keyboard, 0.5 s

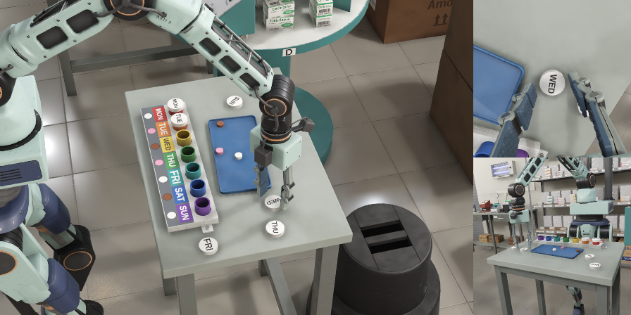R 64 1293 1179, -1 100 -1, 75 0 -66, 53. Camera 1329, -1 71 71, 100 1 0

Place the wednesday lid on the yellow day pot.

> f10
